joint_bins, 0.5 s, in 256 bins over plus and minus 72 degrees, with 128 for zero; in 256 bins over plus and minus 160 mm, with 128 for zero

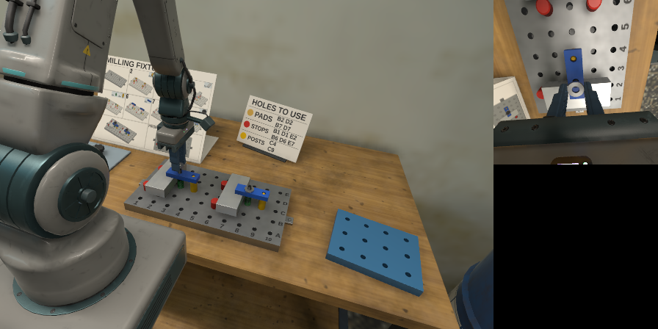R joints 4 25 6 135 -6 20 -82, 413 9 111, 1 0 -100, -100 1 -1, 25. Torso joints 592. Base. Camera -131 -283 552, 80 15 -58, 25 -96 9

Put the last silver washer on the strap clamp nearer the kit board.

128 133 127 128 127 123 129 32 128 128 128 128
